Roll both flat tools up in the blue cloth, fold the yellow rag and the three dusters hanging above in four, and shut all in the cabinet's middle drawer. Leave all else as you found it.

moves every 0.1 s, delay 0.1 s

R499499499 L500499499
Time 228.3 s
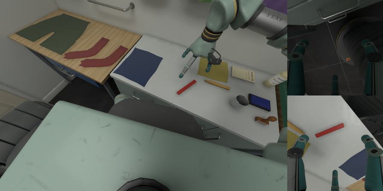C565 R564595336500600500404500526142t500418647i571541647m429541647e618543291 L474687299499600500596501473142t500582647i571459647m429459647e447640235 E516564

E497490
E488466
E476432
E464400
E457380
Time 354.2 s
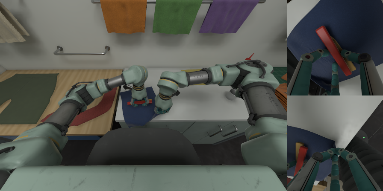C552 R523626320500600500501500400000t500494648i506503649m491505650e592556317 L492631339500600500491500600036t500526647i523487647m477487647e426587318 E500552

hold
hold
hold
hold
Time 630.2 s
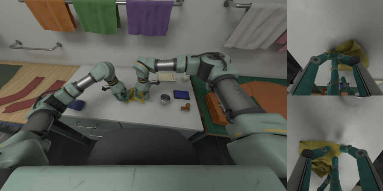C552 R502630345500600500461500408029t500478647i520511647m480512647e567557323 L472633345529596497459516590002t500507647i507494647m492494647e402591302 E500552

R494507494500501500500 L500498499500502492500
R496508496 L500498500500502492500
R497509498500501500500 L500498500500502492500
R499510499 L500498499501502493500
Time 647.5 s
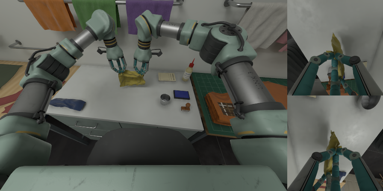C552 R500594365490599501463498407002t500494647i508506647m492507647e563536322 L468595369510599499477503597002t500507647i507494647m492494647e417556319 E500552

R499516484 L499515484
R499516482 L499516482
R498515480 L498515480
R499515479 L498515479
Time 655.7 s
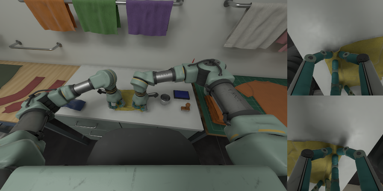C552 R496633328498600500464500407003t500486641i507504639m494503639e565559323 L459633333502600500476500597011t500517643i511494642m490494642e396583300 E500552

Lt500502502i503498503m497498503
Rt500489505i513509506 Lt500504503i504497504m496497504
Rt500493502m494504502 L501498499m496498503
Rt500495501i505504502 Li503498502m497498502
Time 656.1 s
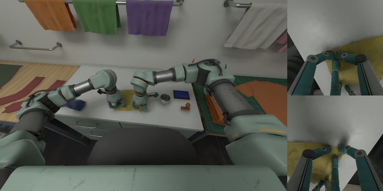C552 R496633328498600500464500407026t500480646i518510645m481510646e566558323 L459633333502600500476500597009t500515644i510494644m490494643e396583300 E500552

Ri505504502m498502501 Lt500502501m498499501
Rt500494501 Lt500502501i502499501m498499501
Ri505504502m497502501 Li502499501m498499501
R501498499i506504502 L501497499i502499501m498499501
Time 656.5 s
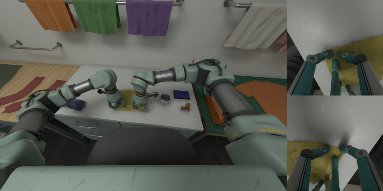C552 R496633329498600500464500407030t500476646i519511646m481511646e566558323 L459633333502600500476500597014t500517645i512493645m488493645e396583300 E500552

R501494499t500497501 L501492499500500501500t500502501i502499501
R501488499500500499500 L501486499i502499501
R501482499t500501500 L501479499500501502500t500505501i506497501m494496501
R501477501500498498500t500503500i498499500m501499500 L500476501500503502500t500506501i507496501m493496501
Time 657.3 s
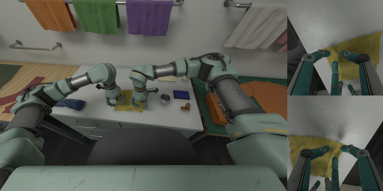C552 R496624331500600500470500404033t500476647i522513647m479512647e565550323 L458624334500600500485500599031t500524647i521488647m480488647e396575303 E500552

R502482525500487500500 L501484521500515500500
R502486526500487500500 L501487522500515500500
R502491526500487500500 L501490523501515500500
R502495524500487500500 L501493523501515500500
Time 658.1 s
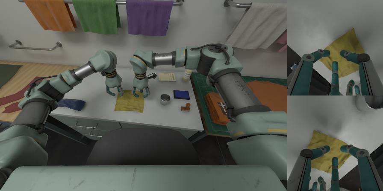C552 R500622347500600500498500400033t500476647i521513647m479512646e564549323 L461622350500600500520500598031t500524647i521488647m480488647e406579310 E500552

R501506518500488500500 L501507521501513500500
R501507515500490500500 L501507518501511500500
R501506512500493501500 L501505515501509500500
R501504507501495501500 L500503509501506500500
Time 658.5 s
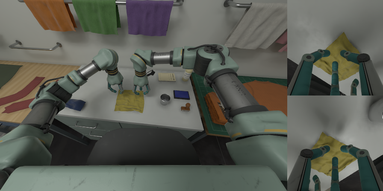C552 R500625353500600500511500401033t500476647i521513647m479512646e562550323 L462625357500600500534500594031t500524647i521488647m480488647e411582311 E500552

R501502503 L501501504
hold
R501499499500500500500
hold
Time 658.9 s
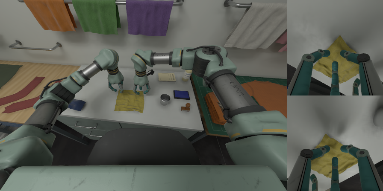C552 R500626354500600500514500401033t500476647i521513647m479512646e561551323 L462626359500600500537500593031t500524647i521488647m480488647e412583311 E500552

hold
R500499500500503500500 L501499500500497500500
R499499501500507500500 L501499501500492500500
R497499503500514500500 L500499503500486500500
R496499505500519500500 L500499504500480500500
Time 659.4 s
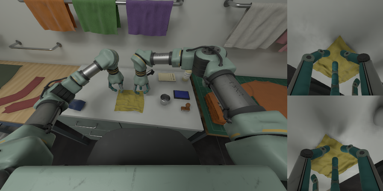C552 R499626355500600500510500400033t500476647i521513647m479512646e561551323 L462626360500600500533500594031t500524647i521488647m480488647e412582311 E500552

R496500506500522500500 L500499504500477500500
R497501506500523501500 L500500504499475500500
R497501505500524501500 L501501503499474500500
R497502505500524501500 L501501503499474500500
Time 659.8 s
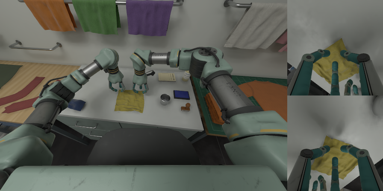C552 R498626357499600500486500401033t500476647i521513647m479512646e559553323 L461626361500600500508500600031t500524647i521488647m480488647e412581312 E500552

R497503505500525500500 L501502503500474500500e505501502
R498504504500525500500 L501503503500474500500
R499505504500525500500 L501505503500474500500
R499506504500524501500 L501506503500474500500
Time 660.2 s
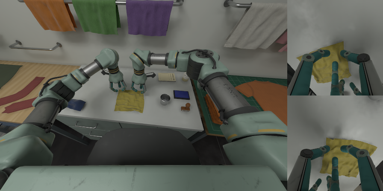C552 R497628359499600500459499409033t500476647i521513647m479512646e557555323 L461628363501600500479501598031t500524647i521488647m480488647e413580312 E500552

R500507503500524501500 L501507503500474499500
R500508502500523501500 L501507502500475500500
R500511502500521500500 L501510502500477500500
R500513502500518500500 L501513501500481500500
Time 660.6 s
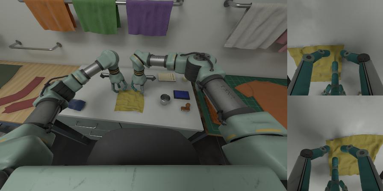C552 R496630360498600500436499423033t500476647i521513647m479512646e556558323 L462630364501600500452501588031t500524647i521488647m480488647e413581312 E500552

R501517501 L501517501500488500500
R501518500 L501518500
R501514499 L501514500500498500500
hold
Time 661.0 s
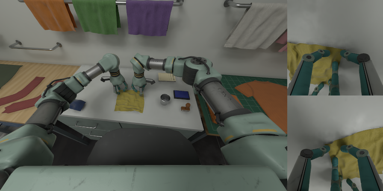C552 R496636361498600500427499432033t500476647i521513647m479512646e555562323 L462636364501600500440501580031t500524647i521488647m480488647e414584312 E500552

hold
hold
hold
Rt500505500i496498500m504498500 Lt500496500i496502500m505503500
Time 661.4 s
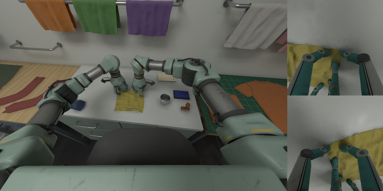C552 R493633361499600500428499431032t500476646i521512646m479512646e552559324 L458633364501600500439501579031t500523646i520488646m480488647e412580311 E500552

hold
Rt500504500i496498500 Lt500496501m505503500
Rt500504500i497498500m504498500 Lt500497501i497502501m505503500
Ri497498500 Lt500497501i497502501m505503500
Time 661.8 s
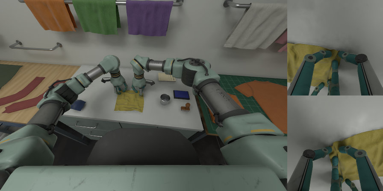C552 R493633361498600500428499431022t500483646i516510646m483510647e552559323 L459633364501600500439501579020t500517646i516491646m484491647e412580310 E500552

Rt500503501i497498501m504498500 Lt500496500i496502500m505503499
Rt500503501i497498501m505497500 Lt500496500i496502500m506504499
Rt500504501i496498501 Lt500496500i496502500m502501499
Rt500505500i496497500m501499499 Lt500496500i496502500
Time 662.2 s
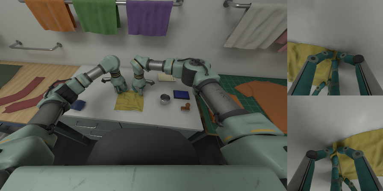C552 R493633361498600500428499431015t500487647i513507647m484509648e552559323 L459633364502600500439501579011t500512646i511494646m487492647e412580310 E500552

Rt500505500i495497500 Lt500496500i496502500
Rt500505500i495497500 Lt500496500i496502500
Rt500504500i496497500 Lt500496501
R502502499500500500500t500505500i500499500 Li500501500m501501500
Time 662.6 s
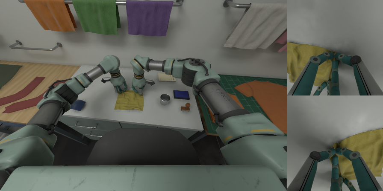C552 R493633361498600500428499431008t500493647i508505647m484509646e552559323 L459633364502600500439501579006t500508647i508494647m487492647e412580310 E500552

Lt500499499i498502499m502502499
Rt500504498i494495497m505498499 Lt500495497i493506496m507504497
Rt500507496i489492494m509495496 Lt500492496i489509494m511506495
R501503498500500500500t500508495i488491493m510494495 Lt500492496i489508494
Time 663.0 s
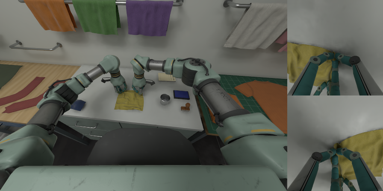C552 R493633361498600500428499431004t500494647i508507647m488507645e552559323 L459633364502600500439501579003t500507646i508494647m490494646e412580311 E500552

Ri488491493 Lm509505495
Rm503498498
R500502499 L501502498
hold
R499502499 L502502498
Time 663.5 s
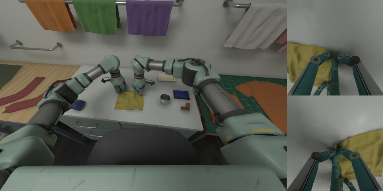C552 R493633361498600500428499431000t500495647i507507647m493504643e552559324 L459633364501600500439501579003t500507647i508494647m491494646e412580311 E500552

hold
L502502498
R500502498 L502502498500500499500
hold
R499502499500500501500 L502502498
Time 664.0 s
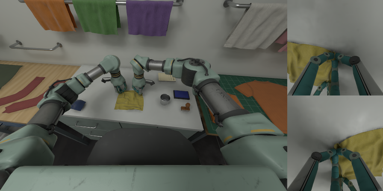C552 R493633361498600500428499431000t500494647i507507647m493504643e552559323 L459633364502600500439501579003t500507647i508494647m491494646e412580311 E500552

L502502498
R499502499
L502502498
hold
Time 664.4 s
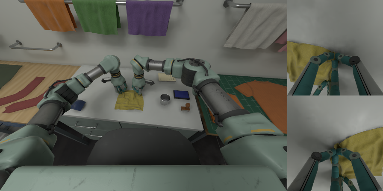C552 R492633361497600500427498431000t500494647i507507647m493504643e552559323 L460633364502600500439501579003t500507647i508494647m491494646e412580311 E500552

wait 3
Rt500512493i483488489m507496496 Lt500488493i484511489m513508492
Rt500516490i479485485m511493493 Lt500484490i479513485m517511488
R501497498m511493493 L501497498i479514485m518511488
R501492498500499501500i478485484 L501492498499501499500
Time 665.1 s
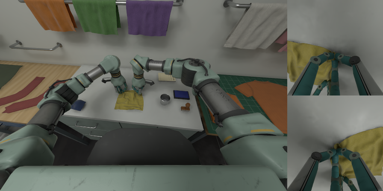C552 R492633361497600500427498431000t500495647i507507647m495503642e552559323 L460633364502600500439501579002t500507646i508494647m491494645e412580311 E500552

R501487499 L501487498
R501483499500500502500 L500483499500500498500
R501483498 L501482498500500498500
R501484498501500502500 L501483498
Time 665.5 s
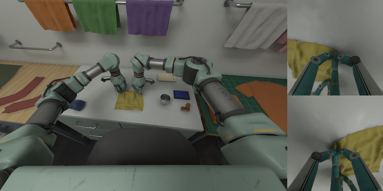C552 R495633361496600500427497432000t500495647i507507647m495503642e556560323 L463633364504600500440503580002t500507646i508494647m491494645e413582312 E500552

R500488498
L501493499
hold
hold
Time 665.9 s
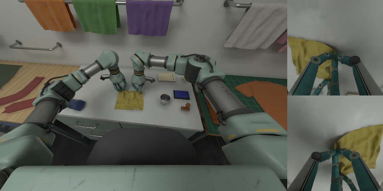C552 R495630361495600501427497432000t500495647i507507647m495503642e557559323 L463630364505600499440503580002t500507646i508494647m491494645e413580313 E500552

R502492499 L500491499
R502485499 L501484500500500499500
R502474500500501501500 L501473501
R502467501 L501467502500501499500
R502462502500501501500 L501462503500501499500
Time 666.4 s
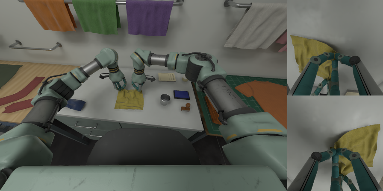C552 R495625361494600501427496432000t500495647i507507647m495503642e558555323 L463625365506600499440504580002t500507646i508494647m491494645e412576314 E500552

R502461503500501501500 L501461504500501499500
R502461503 L501460504500501499500
R502460504 L501460505
R502461505 L501460506500501500500e510478508
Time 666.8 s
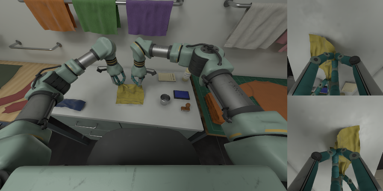C552 R495613363493600501426496433000t500495647i507507647m495503642e558547323 L463613366507600499441505581002t500507646i508494647m491494645e412567316 E500552

R501461506500501500500 L502461507500501500500e511476508
R501461507 L502461508e514476509
R502463507 L502463509500501500500
R502468507500501500500 L502468508
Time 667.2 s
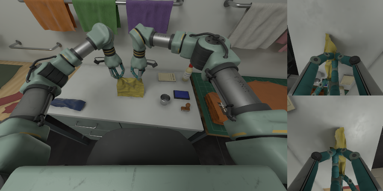C552 R496602365493600501425496434000t500495647i507507647m495503642e557541323 L463602369507600499442505581002t500507646i508494647m491494645e414561317 E500552

R502475505 L502475506
R501485502 L502484503
R501492500
hold
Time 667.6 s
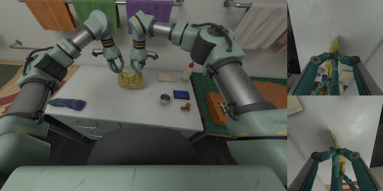C552 R496593367493600501425496434000t500495647i507507647m495503642e555535322 L464593371507600499442505582002t500507646i508494647m491494645e417554319 E500552

hold
hold
hold
hold
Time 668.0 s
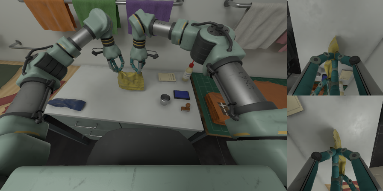C552 R496593367494600501425496434000t500495647i507507647m495503642e555535322 L464593372507600499442505582002t500507646i508494647m491494645e417554319 E500552

R502499498
hold
hold
hold
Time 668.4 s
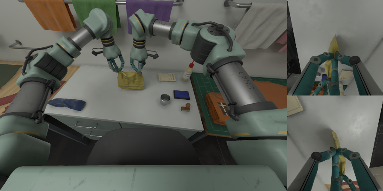C552 R496593367494600501425496434000t500495647i507507647m495503642e555535322 L464593372507600499442505582002t500507646i508494647m491494645e417554319 E500552

hold
hold
R501498499
hold
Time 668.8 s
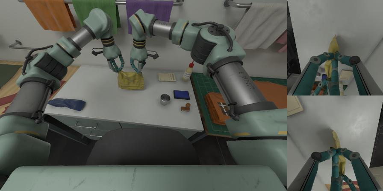C552 R496593367494600501425496434000t500495647i507507647m495503642e555535322 L464593372507600499442505582002t500507646i508494647m491494645e417554319 E500552

hold
hold
hold
hold
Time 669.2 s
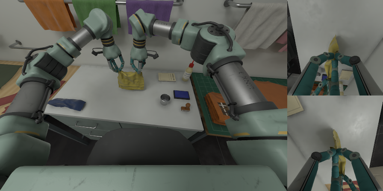C552 R496593368494600501425496434000t500495647i507507647m495503642e555535322 L464593372507600499442505582002t500507646i508494647m491494645e417554319 E500552

hold
hold
hold
hold
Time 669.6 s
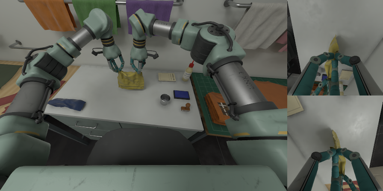C552 R496593368494600501425496434000t500495647i507507647m495503642e555535322 L464593372507600499442505582002t500507646i508494647m491494645e417554319 E500552

hold
hold
hold
hold
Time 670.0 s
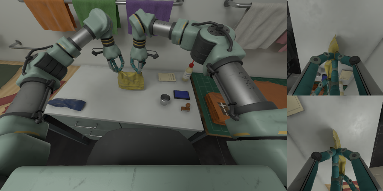C552 R496593368494600501425496434000t500495647i507507647m495503642e555535322 L464593372507600499442505582002t500507646i508494647m491494645e417554319 E500552

R501500497 L500500497
R501502495 L500501496
R502505492 L499504493
R502507489 L499507490
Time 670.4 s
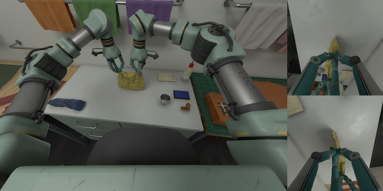C552 R496594367494600501425496434000t500495647i507507647m495503642e555535322 L463594371507600499442505582002t500507646i508494647m491494645e417554319 E500552

R501509487 L499509487
R500511484 L498511484
R500511483 L498511483
R500511482 L498511482
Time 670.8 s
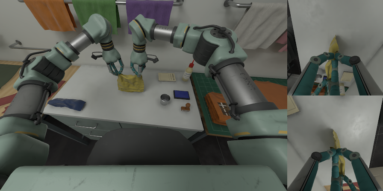C552 R496598362494600501425496434000t500495647i507507647m495503642e559538322 L463598367507600499442505582002t500507646i508494647m491494645e412557317 E500552

R499511481 L499510481
R499511481 L499510481
R499511481 L499510481
R499511481 L499511481
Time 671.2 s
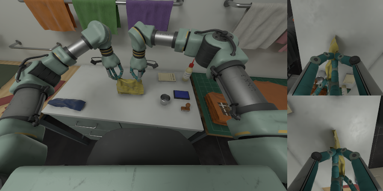C552 R495601357494600501425496434000t500495647i507507647m495503642e561540322 L462602361507600499442505582002t500507646i508494647m491494645e408560315 E500552

R499511481 L499511481
R499512481 L499511482
R500512482 L499512482
R500512482 L499512482
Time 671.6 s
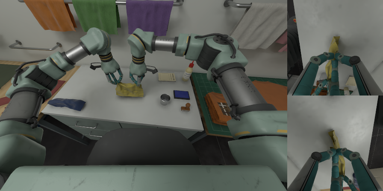C552 R495606351494600501425496434000t500495647i507507647m495503642e563543323 L461606356507600499442505582002t500507646i508494647m491494645e404563312 E500552

R500512483 L499512483
R499513483 L499512483
R499513483 L499513483
R499513482 L499513483
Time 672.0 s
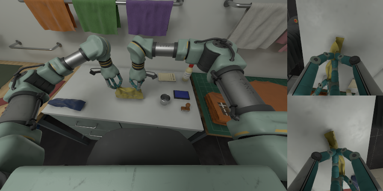C552 R494610346493600501425496434000t500495647i507507647m495503642e565546323 L461610350507600499442505582002t500507646i508494647m491494645e401566310 E500552

R499513483 L499513483
R499513483 L499512482
R499513483e501517501 L499512483
R499513483e502516500 L499513483e495514493
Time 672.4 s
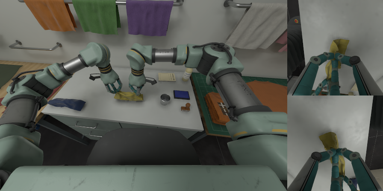C552 R494614342494600501425496434000t500495647i507507647m495503642e565548323 L460614346507600499442505582002t500507646i508494647m491494645e399569308 E500552

R500512484 L499512484e496513494
R500512485 L499512484e496514494
R500510486 L499510486
R500508488 L500508488
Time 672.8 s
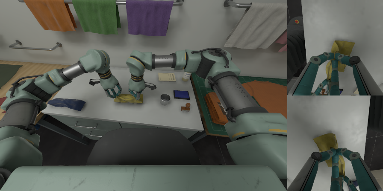C552 R493619337494600501425496434000t500495647i507507647m495503642e566553323 L459619341507600499443505582002t500507646i508494647m491494645e396572306 E500552

R500506491 L501506491
R500504493 L501503494
L501502496
L500500497
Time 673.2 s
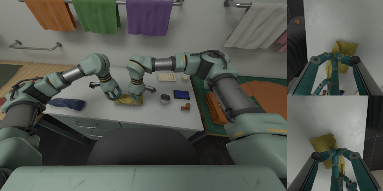C552 R493621334494600501425496434000t500495647i507507647m495503642e566555323 L459621339507600499443505582002t500507646i508494647m491494645e395575304 E500552

hold
hold
hold
R501500500 L501500500500500501500
R501502502 L502501502
